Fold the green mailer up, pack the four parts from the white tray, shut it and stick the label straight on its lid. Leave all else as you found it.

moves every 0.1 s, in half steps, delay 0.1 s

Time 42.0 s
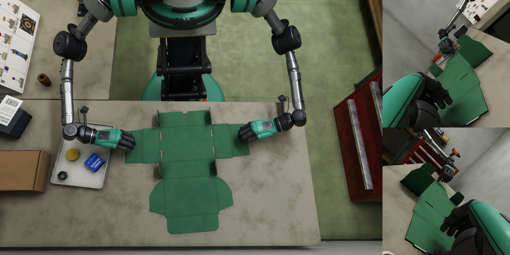C571 R445768328548587491588452504029t515522625i521566625m504566625r488567622l472569609e392724408 L563767336454587483587548510028t515477625i521434626m504434625r488434622l472431609e603731426

R504488502500498484500t502515497 L496488500498502516500t501485497
R506484503500498480500t503516497 L494482499496502520500t502484496
R508484501502498482500t503517496 L492484501496502518500
R510488501501498488500t503519496 L488488501499502512500t502483496
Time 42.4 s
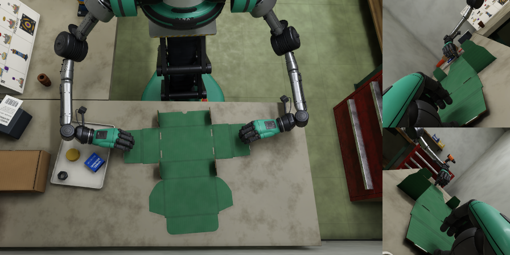C571 R445765328555583490583445505029t515522625i521566625m504566625r488567622l472569609e393725409 L563764336447583482583555508027t514477625i521434626m504434625r488434622l472431609e602731425

R512492501501498492500t503520495 L488494501499502508500t503482495
Rt502520495 Lt503481495
Rt503521495 Lt504480495
Rt503522495 L488502499t504480495
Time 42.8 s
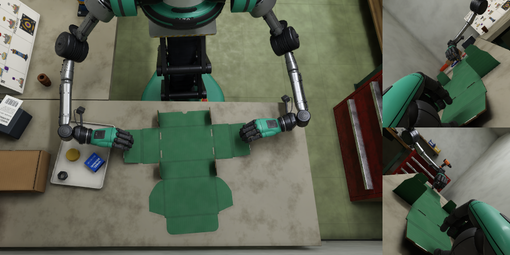C571 R445763328559580491581442505028t515523625i521566625m504566625r488567622l472569609e393725408 L563762336444581481581558508027t514476625i521434626m504434625r488434622l472431609e602732425

Rt503522494 Lt504479495
R516498502501498494500t503523494e500500498 L486498500499502506500
R518492502499498492500 L482492500t504478494
R524484503499498492500t503523494 L476484499499502508500
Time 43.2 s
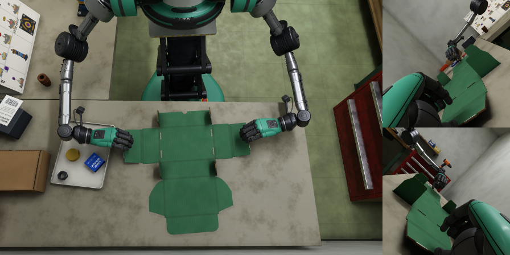C571 R445763328559580491581441505027t515525625i521566625m504566625r488567622l472569609e393724408 L563762336443580481581558507025t514475625i521434626m504434625r488434622l472431609e602732425

R530478503501498492500 L472480497499502510500t505478494e498500500
R532482503t504523493 L470482497501502506500e498498500
R528490503502500500500t504520494 L476492497502500500500
R506502499501500512500t504508497 L498502500503498488500t505496499
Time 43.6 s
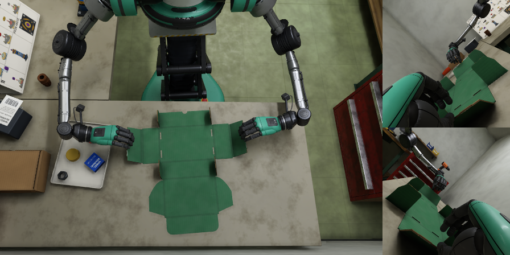C571 R447757328561579491580440506012t514539621i521566625m504566625r488567622l472569609e392723408 L560757336442579481580560507009t514458620i521434626m504434625r488434622l472431609e603731425

R480504498500502520500t500492503 L522504502504498480500t500509504
R472504499500502520500t498483506 L528502503502498478500t497516505
R474506499500502516500t497483505 L522506502502498484500t497516505
R486504498t498488503 L514504502503498490500t498511502
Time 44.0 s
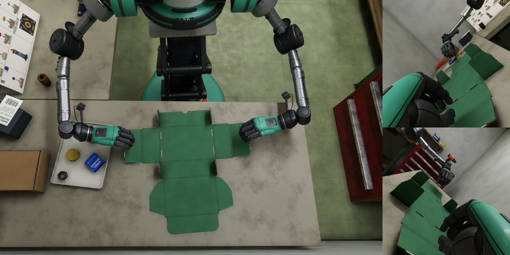C571 R445759328551586491586450505011t517540621i521566625m504566625r488567622l472569609e390721409 L563758336452586483586550509012t517461622i521434626m504434625r488434622l472431609e605728426

R494502497500500504500 Lt499505501
R500500500 L500500500500500500500
hold
hold
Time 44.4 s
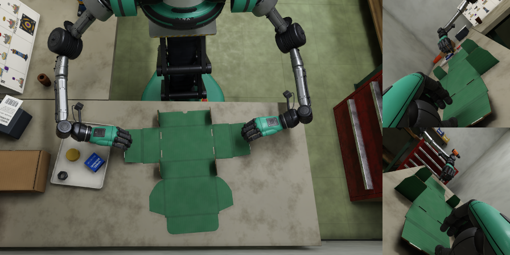C571 R443759327547588491588453505023t515528624i521566625m504566625r488567622l472569609e389720409 L565759336456588483588546510022t515472624i521434626m504434625r488434622l472431609e606727426

hold
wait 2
R502500500
hold
hold
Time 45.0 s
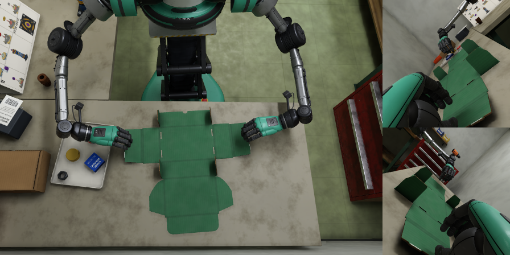C571 R443759328547588491588453505023t515528624i521566625m504566625r488567622l472569609e389720409 L565759336455588483588547510022t515472624i521434626m504434625r488434622l472431609e606728426

hold
R520498502501502506500 L510510501496502500500
R544496505502502516500 L518524502494502499500
R572494508503504525500 L516538502496500500500
R590494508505504527500 L510544501498500500500
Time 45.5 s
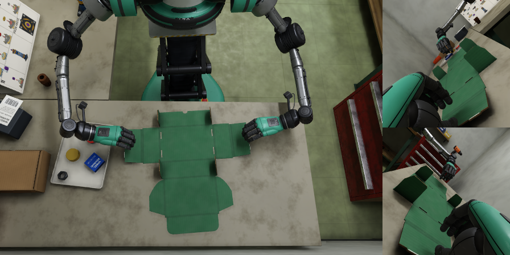C571 R448759328542590491591458504023t515528624i521566625m504566625r488566622l472569609e389719408 L567761336455588482588547508022t515472624i521434626m504434625r488434622l472431609e606728426

R602500509504502521500 L506536501
R606508509501502510500e527512471 L502522500
R608514510500502504500
R606518509
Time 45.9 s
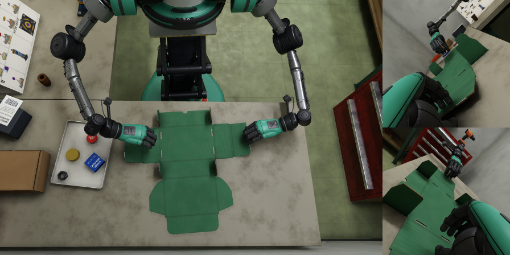C571 R468760330528596493596472501023t515528624i521566625m504566625r488567622l472569609e393720403 L568768337455587481588547508022t515472624i521434626m504434625r488434622l472431609e604730426

R596526508 Lt500501500
R578532508
R546536505 L498500500
R516536502 L494500499
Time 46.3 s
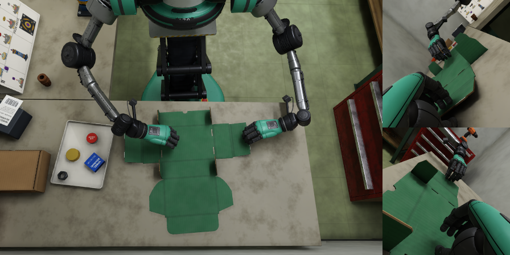C571 R487765331527596493596473500023t515528624i521566625m504566625r488567622l472569609e402726398 L568768337455587481588547508022t515471624i521434626m504434625r488434622l472431609e604730426

R502526500 L484500500t500502500
R500514500 L476500499
L474494497
Rt500498501 L478486496t500500501
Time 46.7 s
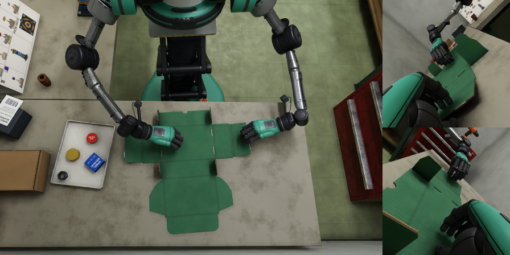C571 R490769331527596493596473500022t515530624i521566625m504566625r488566622l472568609e404727398 L565768337455587481588547508023t515473624i521434626m504434625r488434622l472431609e604731426

Rt500497501 L482478498506502503500t500499500
L486478498511502505500
Rt499496501 L486482498517504508500
L488490499519504508500
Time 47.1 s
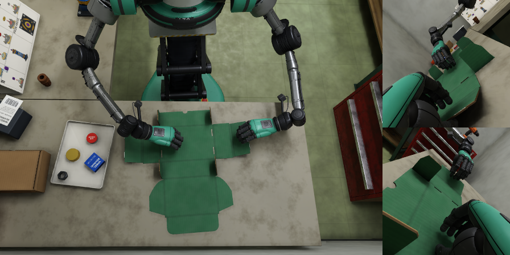C571 R490769331527596492596473500022t515530624i521566625m504566625r488566622l472568609e404727398 L561764337454587484587548509023t515473625i521434626m504434625r488434622l472431609e603730425

L492496499t500498500
Rt499496501
hold
Rt499495501
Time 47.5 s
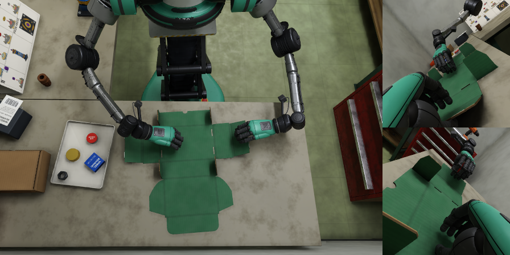C571 R490769331527596492596473500022t515529624i521566625m504566625r488566622l472568609e404727398 L559763337451587493586550512023t515472624i521434626m504434625r488434622l472431609e602730422

L500500498502500500500
Rt499495502
Li500506500m500505500r500505500l500505500
Rt499495502
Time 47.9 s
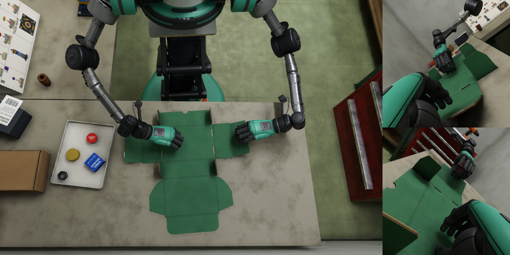C571 R490769331527596492596473500022t515529624i521566625m504566625r488566622l472568609e404727398 L559763337451587493586550512022t515472624i521434626m504434625r488434622l472432609e602730422

Rt499494501 Lt500499500i500507500m500505500r500505500l500505500
Lt501500500i500507500m500505500r500505500l500506500
Lt501500500i500506500m500505500r500505500l500506500
Lt500499500i500507500m500505500r500505500l500506500
